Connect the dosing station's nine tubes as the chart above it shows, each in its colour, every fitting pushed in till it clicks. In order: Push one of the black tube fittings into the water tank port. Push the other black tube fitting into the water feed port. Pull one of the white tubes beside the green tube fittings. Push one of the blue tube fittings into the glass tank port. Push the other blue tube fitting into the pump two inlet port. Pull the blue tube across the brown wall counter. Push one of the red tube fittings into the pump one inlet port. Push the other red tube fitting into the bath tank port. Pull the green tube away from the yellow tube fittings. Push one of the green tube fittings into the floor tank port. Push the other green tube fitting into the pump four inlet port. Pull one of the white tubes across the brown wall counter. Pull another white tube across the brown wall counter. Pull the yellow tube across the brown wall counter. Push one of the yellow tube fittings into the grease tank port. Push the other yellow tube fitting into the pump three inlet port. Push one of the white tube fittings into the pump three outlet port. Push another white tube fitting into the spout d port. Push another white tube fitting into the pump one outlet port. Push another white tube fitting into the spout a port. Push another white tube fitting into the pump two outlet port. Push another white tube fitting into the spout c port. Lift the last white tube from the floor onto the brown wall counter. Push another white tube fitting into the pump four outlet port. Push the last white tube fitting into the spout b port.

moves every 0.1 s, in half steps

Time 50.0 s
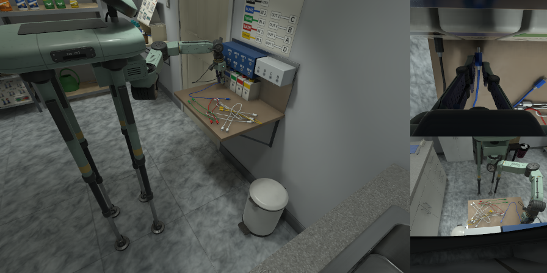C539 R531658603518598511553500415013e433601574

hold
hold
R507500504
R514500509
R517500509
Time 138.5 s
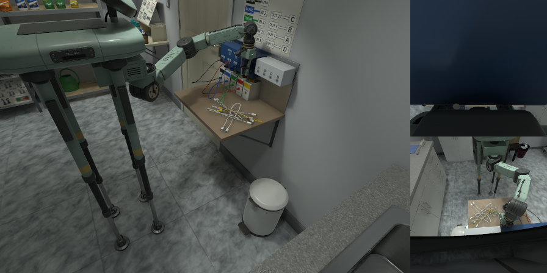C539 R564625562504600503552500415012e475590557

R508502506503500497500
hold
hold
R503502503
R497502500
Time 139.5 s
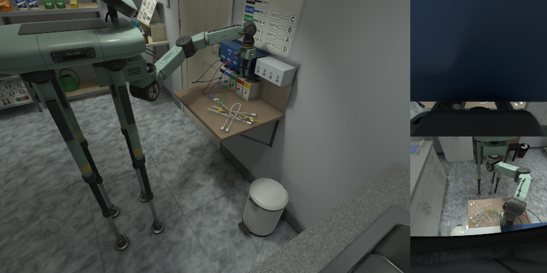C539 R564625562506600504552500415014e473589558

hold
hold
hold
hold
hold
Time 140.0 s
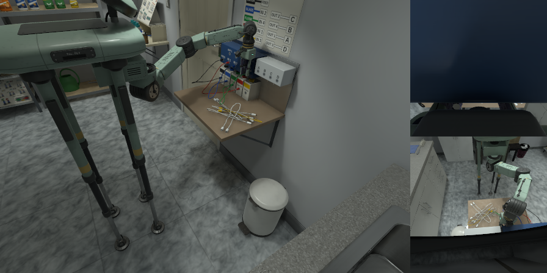C539 R564625562506600504552500415024e474589558

R493482496
R486464489500498500506
R483458472500488500500
R484470452500476500500
R482488433500458503500e490478496
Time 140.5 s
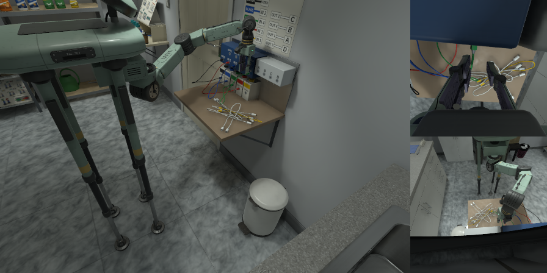C539 R560618554505600504562500422030e472586557

R484502423499444501500e493482496
R485516419499438501500e499488496
R485528419496436501500e500494497
R487536423496436501500e501496499
R488540428496436501500e503498497
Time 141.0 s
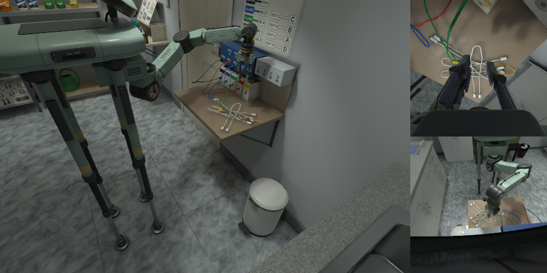C539 R556624534502600505594500467030e471582556

R487544429496438501500
R487550429497436500500
R488548431497436500500e510516502
R488548431496436499500e517528503
R487550429496436499500e517522500
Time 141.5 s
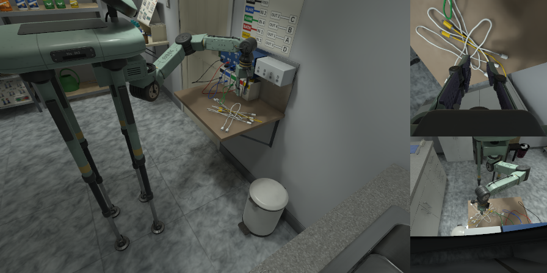C539 R553636515500600502597500524030e473585556

R488550433496438499500e513508496
R488556433497446500500e516506493
R491560442497460500500e516510493
R493558462499478499500
R497546486499492499500
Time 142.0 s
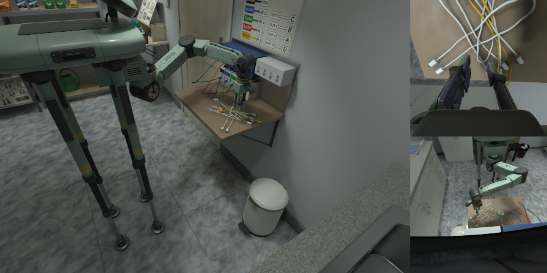C539 R550651502500600501583499556030e477588555

R499526496
hold
hold
hold
hold
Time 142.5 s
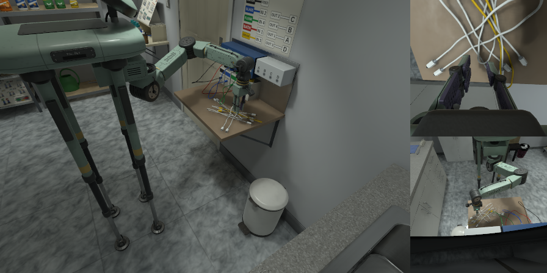C539 R550653502500600500583500556030e477590555

R501514501500502500486
R499526501500506500500
R499534501500508500500
R499534501500506500500
R499536501500504500500
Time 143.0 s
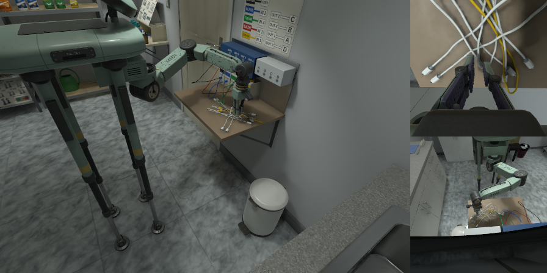C539 R550660502500600500585500553016e478593556

R500534500
R500532500e506510500
R500528500e503506500
hold
R500506500
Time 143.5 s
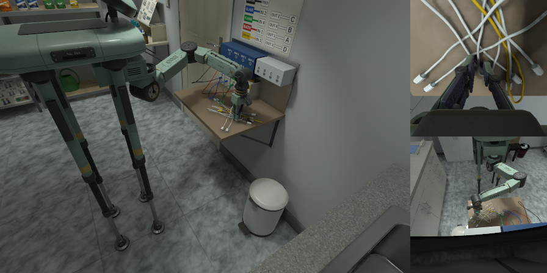C539 R550667502500600500585500552016e479596557

R500500500
hold
hold
R500500500500500500484
hold
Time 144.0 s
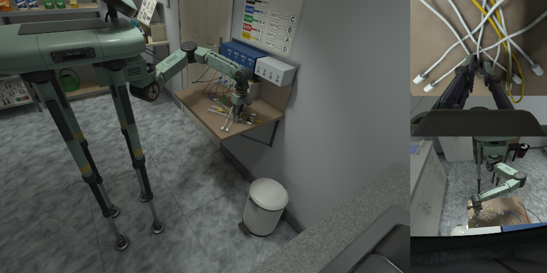C539 R550667502500600500585500552014e479596557

hold
hold
hold
hold
hold
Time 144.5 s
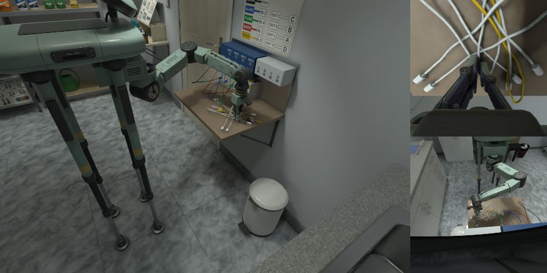C539 R550667502500600500585500552004e479596557

hold
R510492485500504500500
R522484465500510500500
R532472447500518500500
R538462438500522500500
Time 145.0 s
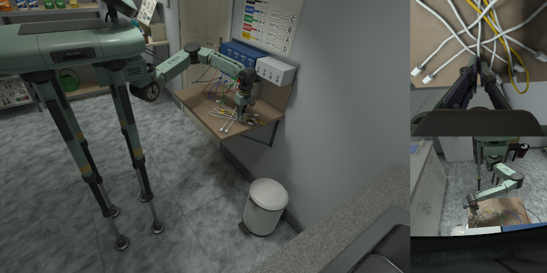C539 R554663494500600500590500544004e484596553

R536448440500522500500e546480452
R529440449500522500500e533472457
R520426466501522499500
R510418485503524500500
R497414506504524499500
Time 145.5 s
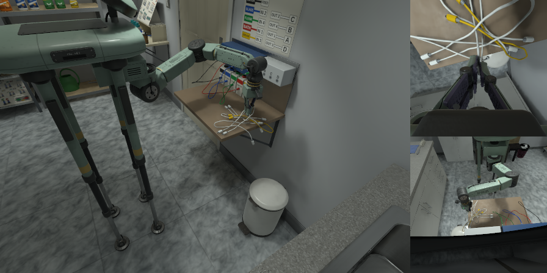C539 R560645485500600502597499525004e491589543

R490416518507526499500e483460497
R484418530509528497500e475456503
R480422534510528499500e472460505
R478422538509528497500e467466509
R477424539509526497500e467468509
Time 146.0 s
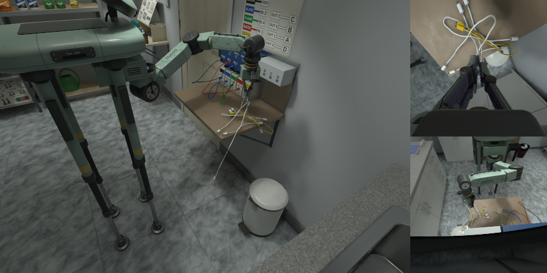C539 R555624493504600508600496500004e485580544

R477422539509528497500e466468508
R477422539509528497500e466468508
R478424538509526497500e467472507
R478426538507526496500e467474507
R478426538507526496500
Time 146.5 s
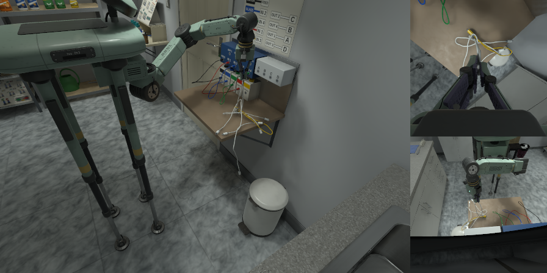C539 R549604503511599513597493475004e475572547

R478424538509526494500
R478422538509526494500
R480424537506526494500
R480426537506526494500e467480504
R478428535506526494500e467480504
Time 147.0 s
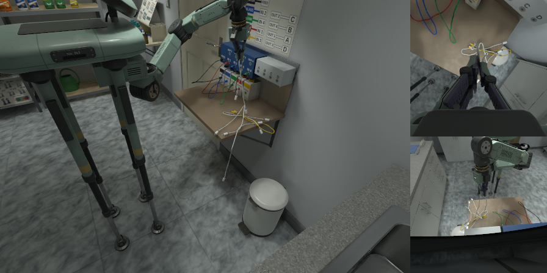C539 R544583513520597515587489452004e467567549

R481438529506522494500e475484503
R488456522504516496500
R494478511
R499492504
hold
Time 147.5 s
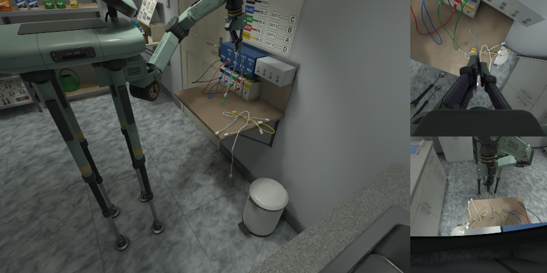C539 R542575517524596515582489444004e463565549

hold
hold
hold
hold
hold
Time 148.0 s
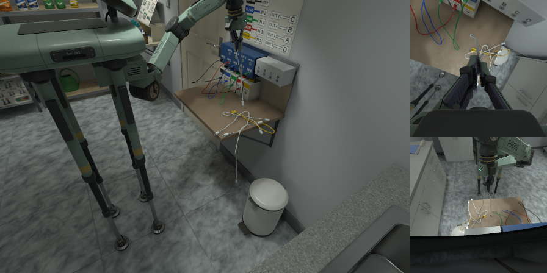C539 R542575517524596515582489444004e463565549

hold
hold
hold
hold
hold
